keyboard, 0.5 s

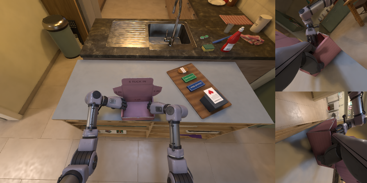R 110 730 325, -9 76 64, -99 2 -15, 3, tips 16 41 122, 22 60 125, 5 58 126, -12 57 122, -31 60 109. L -112 732 316, 31 94 16, -95 29 12, 3, tips 15 -46 121, 22 -65 124, 5 -63 125, -12 -64 121, -32 -65 109. Base. Head 0 58. Camera 1597, 0 85 53, 100 0 0

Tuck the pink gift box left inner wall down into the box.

R> d1 s1 i1 q3 j3 x3 thumb -1 -10 9 index 1 6 3 middle 0 3 1 ring 0 2 1 L> d1 r1 w1 i7 q1 j3 x3 thumb -2 11 7 index 1 -7 3 middle 0 -5 1 ring 0 -1 1 little 0 -1 0
